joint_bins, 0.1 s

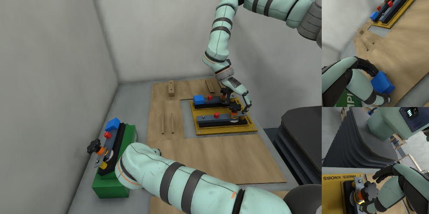R joints 102 78 -113 127 148 -55 -77, 308 -185 86, -2 3 -100, -62 78 3, 57, tips 12 4 104, 20 74 105, 6 74 105. L joints 77 22 -58 42 124 -78 -47, 606 28 23, 1 0 -100, 2 100 0, 53, tips 13 -6 105, 20 -72 105, 5 -72 105. Torso joints 222. Base. Camera 533 331 501, 9 -79 -60, -99 -2 -11

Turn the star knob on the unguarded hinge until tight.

129 117 131 122 136 102 110 179 128 128 128 128 128 128 128 128 128 128 129 128 130 128 128 129 171 128 128 128 128 128 128 128 128 128 127 128 128 128
